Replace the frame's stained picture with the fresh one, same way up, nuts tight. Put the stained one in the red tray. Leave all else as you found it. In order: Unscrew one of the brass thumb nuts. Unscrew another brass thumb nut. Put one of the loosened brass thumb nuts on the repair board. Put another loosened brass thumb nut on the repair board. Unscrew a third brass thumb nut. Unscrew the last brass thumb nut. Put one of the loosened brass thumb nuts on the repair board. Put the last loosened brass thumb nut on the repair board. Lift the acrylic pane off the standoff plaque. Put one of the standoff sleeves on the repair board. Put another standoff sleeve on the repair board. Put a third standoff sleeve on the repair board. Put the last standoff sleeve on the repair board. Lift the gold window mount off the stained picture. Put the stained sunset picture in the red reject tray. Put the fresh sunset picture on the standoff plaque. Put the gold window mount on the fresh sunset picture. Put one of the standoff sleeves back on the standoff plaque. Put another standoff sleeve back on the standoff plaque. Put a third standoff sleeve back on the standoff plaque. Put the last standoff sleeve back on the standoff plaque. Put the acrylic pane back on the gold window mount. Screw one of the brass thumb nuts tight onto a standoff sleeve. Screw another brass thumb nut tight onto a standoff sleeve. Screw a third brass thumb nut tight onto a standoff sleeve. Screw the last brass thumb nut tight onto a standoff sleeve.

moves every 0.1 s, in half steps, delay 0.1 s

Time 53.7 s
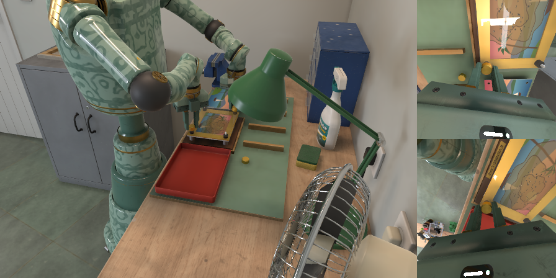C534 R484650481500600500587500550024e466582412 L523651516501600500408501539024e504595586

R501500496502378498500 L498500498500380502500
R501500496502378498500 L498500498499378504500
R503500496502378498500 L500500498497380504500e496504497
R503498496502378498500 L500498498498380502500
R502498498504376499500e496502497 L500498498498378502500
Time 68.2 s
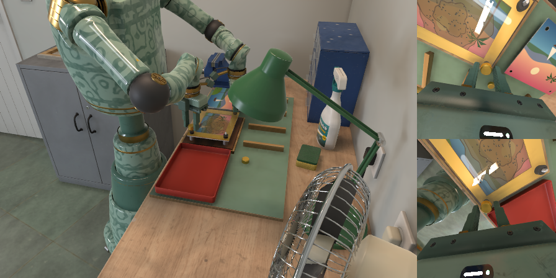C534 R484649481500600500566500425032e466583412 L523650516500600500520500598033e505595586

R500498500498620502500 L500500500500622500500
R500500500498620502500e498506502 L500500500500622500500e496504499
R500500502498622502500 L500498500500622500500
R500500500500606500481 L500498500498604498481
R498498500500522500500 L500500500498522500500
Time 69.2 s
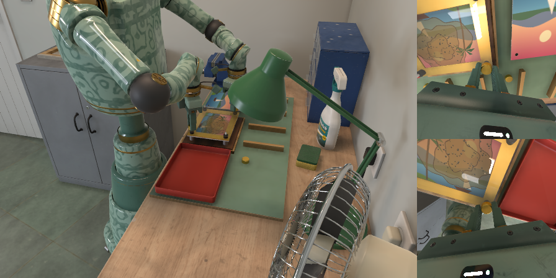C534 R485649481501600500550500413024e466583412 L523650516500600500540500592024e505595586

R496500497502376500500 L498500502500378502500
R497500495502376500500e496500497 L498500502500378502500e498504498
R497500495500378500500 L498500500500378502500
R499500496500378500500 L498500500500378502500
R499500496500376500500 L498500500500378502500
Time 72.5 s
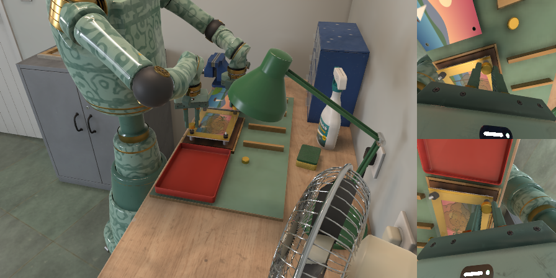C534 R485647481500600500400500495023e468578411 L523649515500600500572500430024e505594586

R535488475498614502500e494488487 L509482508500520500500
R541496470498616500500 L514486512500522500500
R544500469498618500500 L521492518500524500500
R543500471500616500500 L525496520500526500500
R545498471498616500500 L529498521500526500500
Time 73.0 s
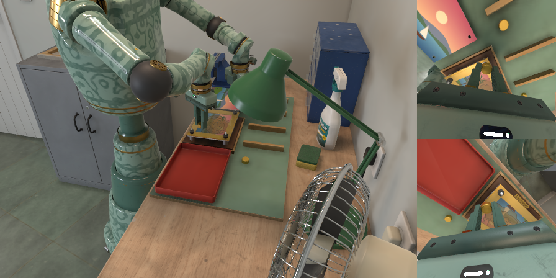C534 R494644474500600500446500584023e468574408 L527645518500600500558500418024e506592588

R546498469498616500500 L529498521500526500500
R544500469498616500500 L529500523500526498500
R544500469498618500500 L529504523500528498500e496504510
R545498471498616500500 L527508521500530500500e495508505
R545498471500616502500 L525514518500532500500
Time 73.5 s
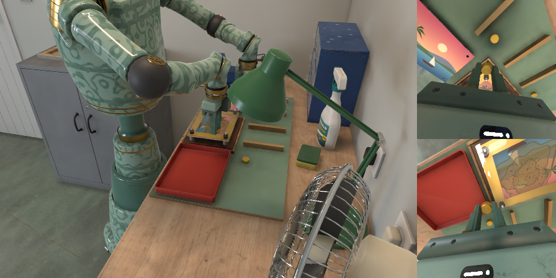C534 R507644465500600500559500581023e468571407 L535646524500600500533500405024e506592591

R543500471500616502500 L522522516500534498500
R541502470498618500500 L514528512500534498500
R539504472498616500500 L507532507500532498500
R534512477498616500500 L503534505500530500500
R525520482498616502500 L502536500500526500500
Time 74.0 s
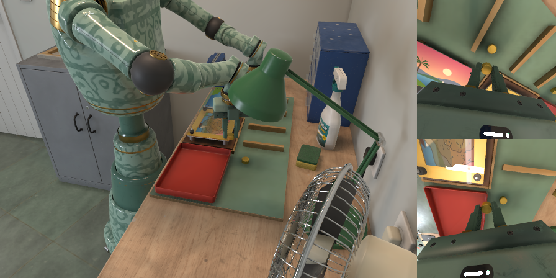C534 R518644458500600500600500497023e470569407 L540652527500600500505500400024e504594591

R516530488500616502500 L500534500500524498500
R512538492500618500500 L498532500500524498500
R505546497498618500500 L498526500500520500500
R500550500498616500500 L500522500500516500500
R498552500500612500500 L500518500500514500500
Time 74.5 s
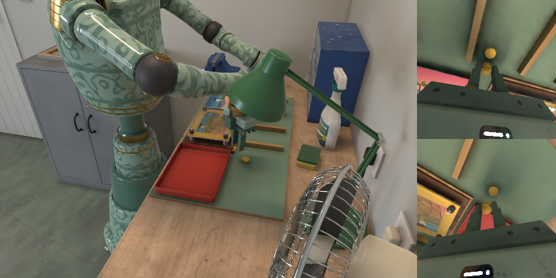C534 R523654455500600500543500410023e471572411 L540661528500600500483500401024e502597589

R498548500500602500500 L498516500500510500500
R498536500500562500500 L498514500500506500500
R500522500500522500500 L498514500
L500510500
R498506500500500500500
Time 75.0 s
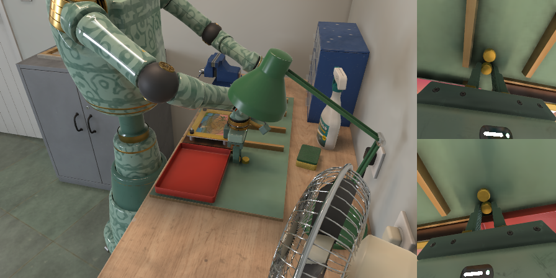C534 R523664455500600500475500403023e471578414 L540665528500600500475500403024e501598587

hold
hold
R498506502502500500510 L500506502498500500510
hold
R500504500
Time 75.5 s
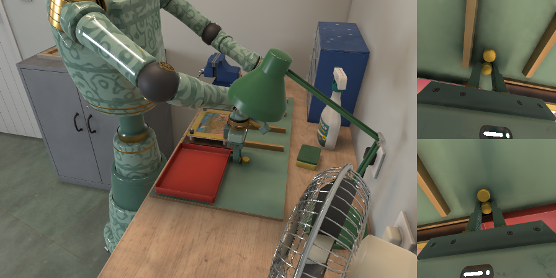C534 R522665455500600500474500403033e471578414 L540666528500600500475500403034e501599588

hold
L500498498
R500490500 L500490498
R500480500 L500480500
R500468500 L500468502
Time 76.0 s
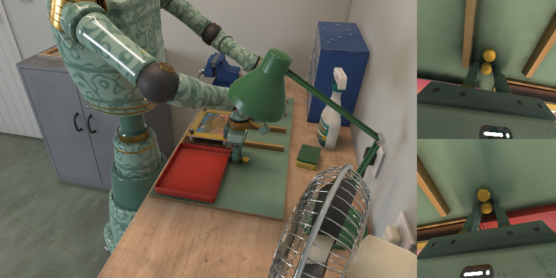C534 R523663455500600500475500403033e471577413 L540664528500600500475500403034e501598588

R500458502 L498458500
R500446502502500500500 L498446500498500502500
R497436506506500499500 L494436497493500503500
R480436523511498498500 L471438489489500504500
R459446542515498496527 L444446481487500504526
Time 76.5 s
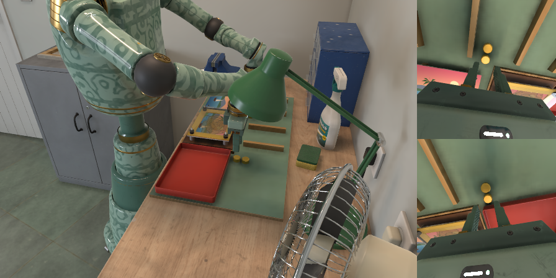C534 R521649457502600505475505403033e470570408 L537650526499600495475495403034e504593593

R443468560515500496500 L423466475485500504500
R436488568512500498500 L410488471487500504500
R432498570512500498500 L406500470489500504500
R434500566511500498500 L410502471489500504500
R448502554510500500500e499510504 L427504476489500504500e475524506
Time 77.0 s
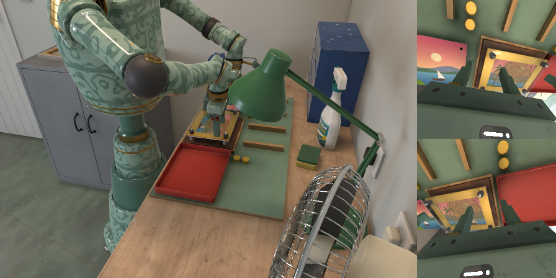C534 R505645474505599516475517405060e466571405 L515646519496599484475483405060e499596598

R463504540508500499500 L448506483491500503500e477522502
R480504521 L473504491
R493502507
hold
hold
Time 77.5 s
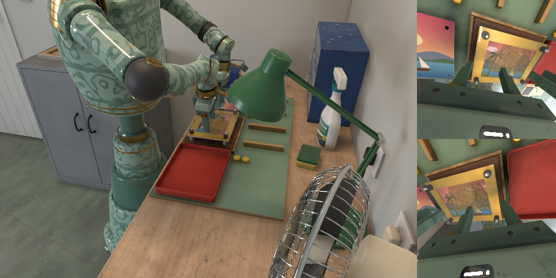C534 R500645480505598520476521405060e466572405 L508646517495598480476479405060e496599599

R500508500 L498508500
R498518500 L498518502
R498524500 L498524502
R500524500 L500522500
R500520500 L498518500
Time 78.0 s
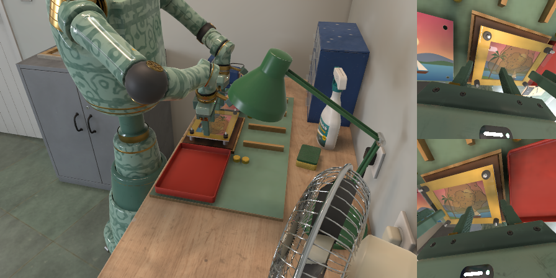C534 R500649480505598520476521405060e466574406 L508650517495598480475479405060e495601599

R500514500 L500512500
L500506500
hold
hold
R498500500500500500480 L500498500500500500480
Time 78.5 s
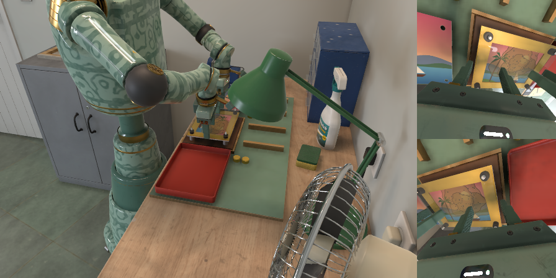C534 R500652480505598520476521405060e466576407 L508653517495598480475479405060e494602599

hold
hold
L497498495
R501496506 L497498495
R501490506 L497492495
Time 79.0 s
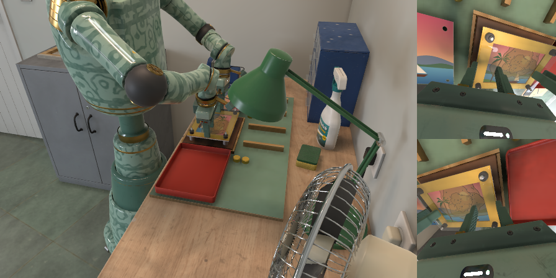C534 R500652479505598519476520405041e466576407 L508653518495598481476480405041e494602599

R501484506 L497484495
R499478506 L497478495
R499476504 L495476495
R499482504 L497482495
L497492495
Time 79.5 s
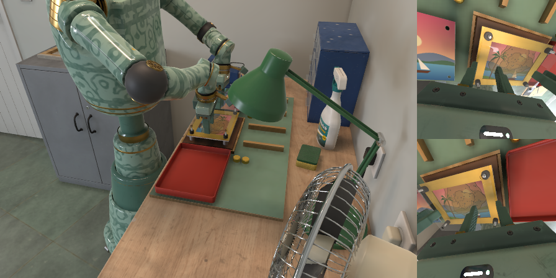C534 R500648479505598519476520405041e466573406 L508648518495598481476480405041e496600599

hold
hold
R524494500 L520494489
R550490494 L545490483
R575492486 L571492475
R592496483 L588496470
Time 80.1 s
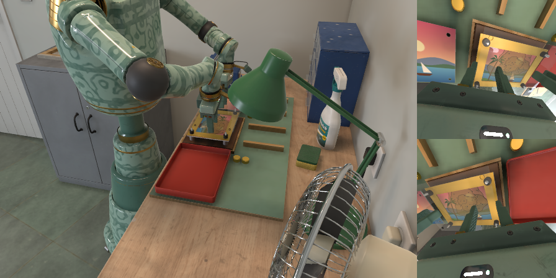C534 R504647478505598519476520405041e467572407 L513648516495598481475480405041e498599597

R599498480 L596496469
R600498482 L596496469e524490441
R601498480 L598496470
R598502482502500498500 L594500469
R588522484 L584520471
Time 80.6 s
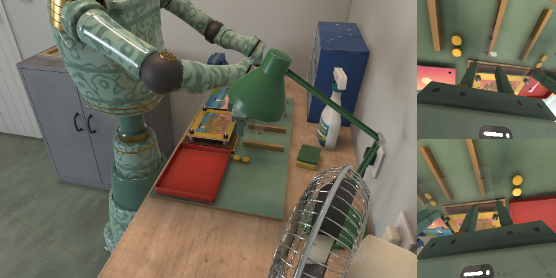C534 R532647471504598519476520405041e476572418 L541648509494598481475480405040e506594580

R571544489 L567542477496500499500
R541556497503502496500 L537554484
R513556504 L512554490
R501540506 L497540493
R499522506 L495524493
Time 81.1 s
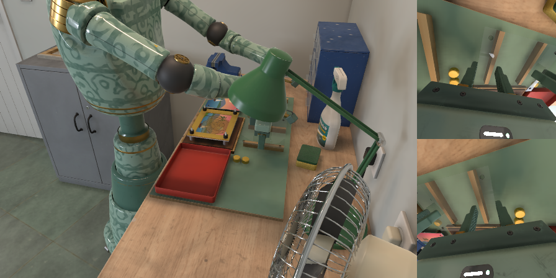C534 R544658467504598520475520405041e479579429 L553658506494598481475480405041e506593569

R501508506
hold
hold
L499500494
R501502504502500500516 L499500496498500500517
hold
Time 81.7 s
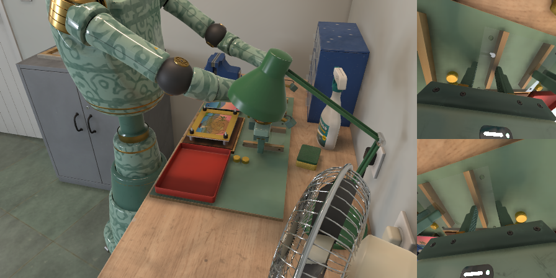C534 R544660467505598520475520405041e479580430 L552661506495598481475480405040e506594568

R500502502500500500500
hold
R498496500 L498496500
R498492500 L498492500
R500484500 L500486500
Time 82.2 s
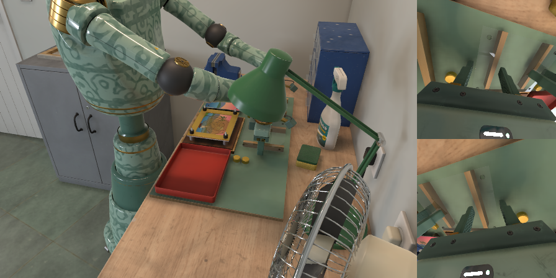C534 R544661468505598520476521405057e479581430 L552661506495598480475479405057e506594568

R500476500 L500476502
R498472500 L498468502
R498468500498500500500 L491452503504500501500
R496462501496500501500 L481440507506500499500
R484458501491500503500e505466481 L451454516509500497500
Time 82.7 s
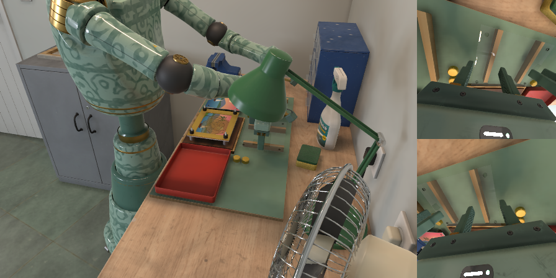C534 R544654468505598520476520405057e479577427 L552654506495598481475480405057e507593571

R471460505489500504500 L419476525510500500471
R454472509489500504500 L402492528510500500500
R444486509491500503471 L398498530508500499500
R440494510491500503500 L398502528508500499500
R437500512491500505500 L398504528510500500500
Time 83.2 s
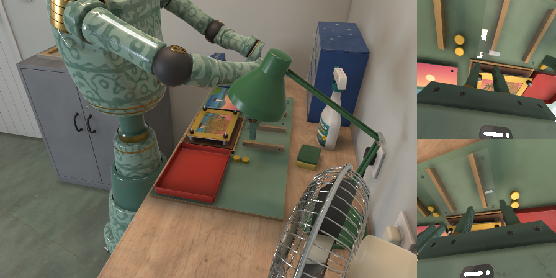C534 R535646469503599511475512404045e478570421 L532647512498599488475488404028e504595585

R439500512491500505500 L398504530510502500500
R441498512491498503500 L398504530510502500500
R443498511491498503500 L400504528510500500500
R450500510493500503500 L404502527508500499500e483512515
R464502506493500503500 L423502522506500501500
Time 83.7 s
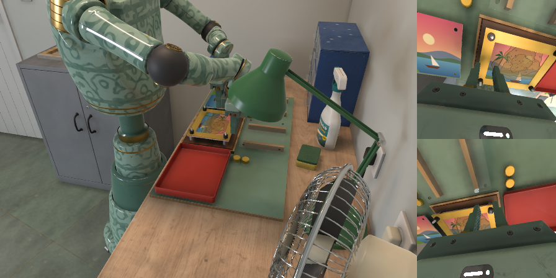C534 R519646473501600503475503403028e477568416 L506648519500600496475496403028e500597594

R475504504 L444502517506500501500
R487504504 L470502509
L489500502
hold
hold
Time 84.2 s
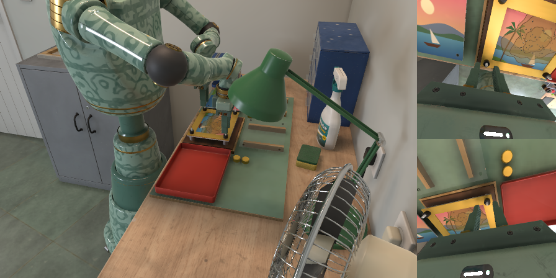C534 R514647474500600500475500403028e476568416 L494648523500600500475500403028e498599595

hold
hold
R500510500 L500510500
R500520498 L500520500
R500526500 L500524502
R500526500 L500524502
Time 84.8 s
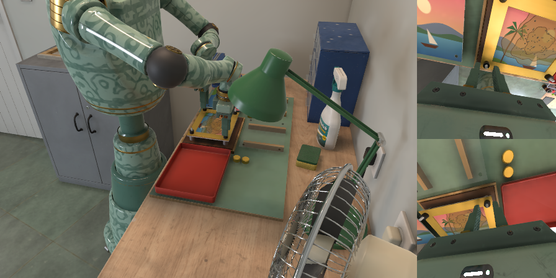C534 R514650473500600500475500403028e476569416 L494651523500600500475500403028e497600595

R500520500 L500520500
R500512500 L500512500
R500506500
L500502500
R498500500
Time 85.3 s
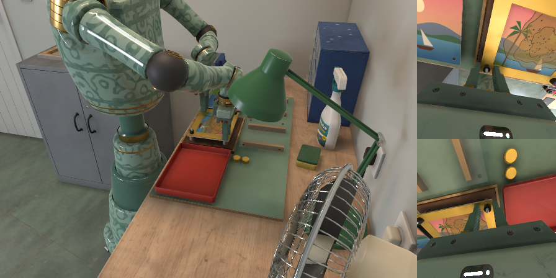C534 R514654474500600500475500403028e476572418 L494654523500600500475500403028e495602596

hold
hold
R500500500498500500482 L498498500500500500481
hold
R500498500
hold
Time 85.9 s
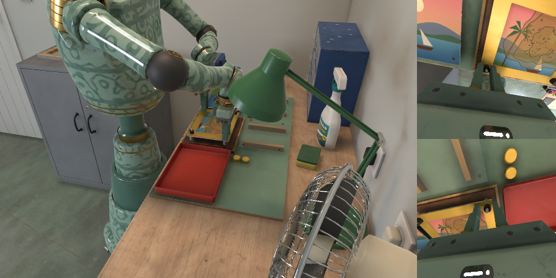C534 R514654473500600499475500403028e476572418 L494655523500600500475500403015e495602596

hold
hold
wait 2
R500498500500500500495
R500492500500500500504 L500492500
R500486500 L500486500
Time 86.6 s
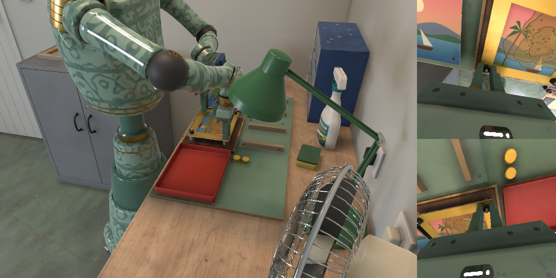C534 R514654473500600500475500403015e476572418 L494655523500600500475500403015e495602596

R498478500 L500478502
R498472500 L498472502
R500470500 L500470500
R502474498 L504476499
R512484490 L530484501
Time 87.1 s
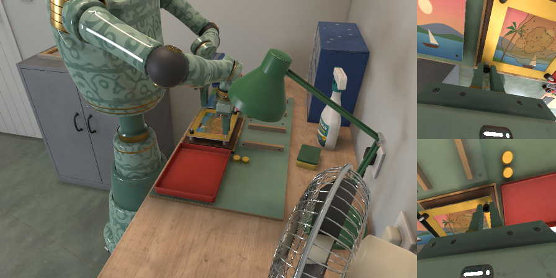C534 R514648473500600500475500403015e477569416 L494649523500600500475500403015e498599595

R526494478 L559494500e508492501
R540498468 L585498500e509492497
R549500462 L598498498
R552500458 L600498498
R552500458 L602498499
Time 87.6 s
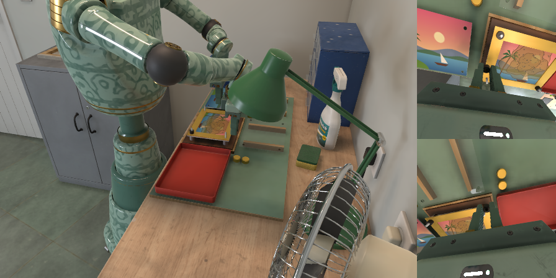C534 R522646467500600500475499403015e477567416 L510647523499600500475500403015e501596595

R550498458500500498500 L599498500
R552498458 L601498501
R552504458 L600498498
R547512459 L602498499
R538528466 L602502499
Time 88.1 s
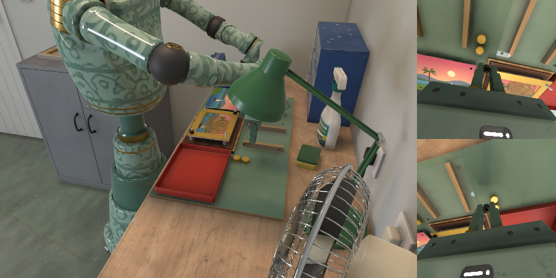C534 R536646455500600500475500403015e478568418 L538647523499600500475500403015e507591588

R528546476 L595512500
R516558488 L571542500
R505558497 L545572499
R498550500 L520578499
R498538502 L504564499
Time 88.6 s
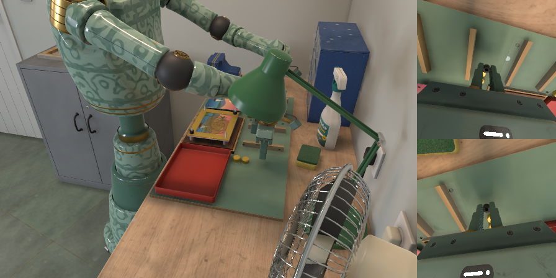C534 R543658450499600500475500403015e479576427 L559655522498600500475500403015e509589574

R498526502 L498544500
R498518502 L498526502
R500510500 L498512502
hold
L500504500
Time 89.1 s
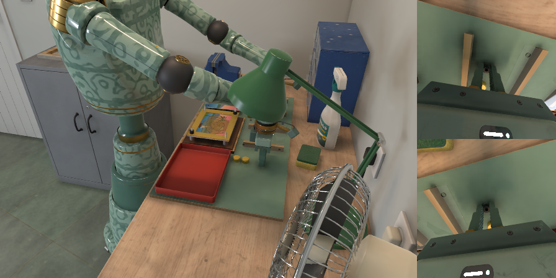C534 R542664450500600499475499403015e479580430 L559665523500600500475500403015e508592569

hold
R500508500502500500513 L500504500500500500513
hold
hold
R500504500
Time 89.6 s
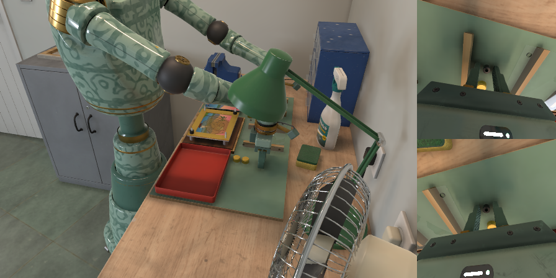C534 R542665450500600500475500403028e479580431 L559666523500600500475500403028e507592569

R500502500 L500498498
R500494500 L502490500
R500484500 L500480500
R500468502e503476482 L500468500
R498456502 L498460500
R496440501 L500454502
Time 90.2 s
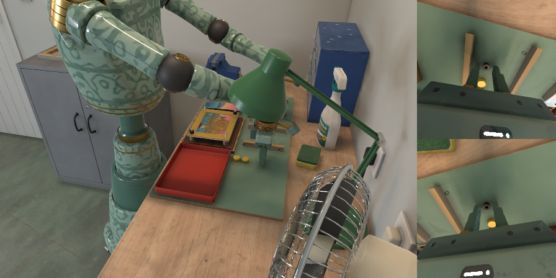C534 R542659450500600500475500403028e479576427 L560660522500600500475500403028e508591572

R487428506 L496454499
R458438523 L484448497
R424462540 L468448495
R405482549 L449464491
R400494550500500502500 L435484487
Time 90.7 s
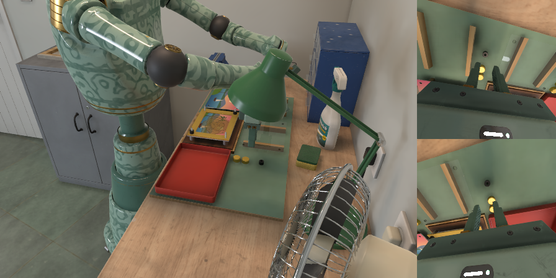C534 R529646457501600500475500403028e475568414 L553648521500600500475500403028e509589579

R400500552 L429496486
R400500554 L427500488
R400500552500500502500 L427502488
R400500552 L427502486
R400500552 L431500487
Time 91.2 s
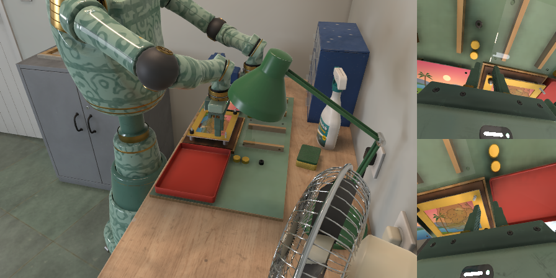C534 R505646470501600500475500403028e472568410 L536647518500600500475500403028e506592584

R404500551500500502500 L437500488
R420502541 L453502490
R440504531 L466506494
R469504517 L482504497
Le494508499
